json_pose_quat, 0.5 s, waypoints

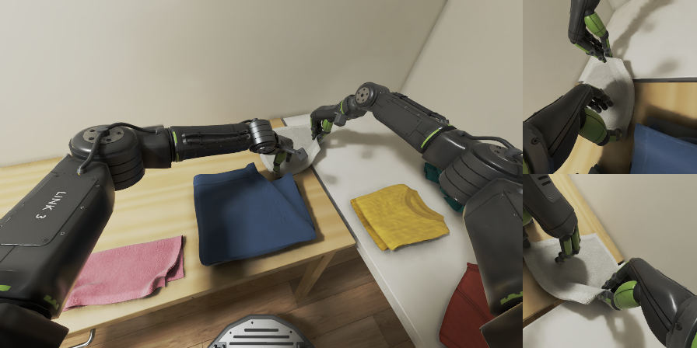R 685 -190 873, 8 3 -100, 70 71 7, 0, tips 16 36 125, 22 50 126, 2 49 126, -13 47 122, -28 49 109. L 591 -68 832, 4 -2 -100, -86 51 -5, 48, tips 15 -15 125, 21 -78 125, 4 -79 125, -13 -79 122, -28 -80 110. Base. Head 0 49. Camera 103 -1 1345, 66 0 -75, 0 -100 0
{"right": {"position": [0.685, -0.190, 0.873], "rotation": [0.030, 0.379, 0.924, 0.027], "gripper": 0.000, "thumb": [0.016, 0.036, 0.125], "index": [0.022, 0.050, 0.126], "middle": [0.002, 0.049, 0.126], "ring": [-0.013, 0.047, 0.122], "little": [-0.028, 0.049, 0.109]}, "left": {"position": [0.591, -0.068, 0.832], "rotation": [0.012, -0.494, 0.869, -0.021], "gripper": 0.048, "thumb": [0.015, -0.015, 0.125], "index": [0.021, -0.078, 0.125], "middle": [0.004, -0.079, 0.125], "ring": [-0.013, -0.079, 0.122], "little": [-0.028, -0.080, 0.110]}, "base": [0.000, 0.000, 0.000], "head": [0.001, 0.852]}

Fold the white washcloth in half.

{"right": {"thumb": [0.020, 0.076, 0.105], "index": [0.018, 0.029, 0.115], "middle": [0.005, 0.039, 0.120], "little": [-0.027, 0.049, 0.109]}, "left": {"position": [0.591, -0.069, 0.820], "gripper": 0.049, "little": [-0.028, -0.081, 0.110]}, "head": [0.000, 0.852]}
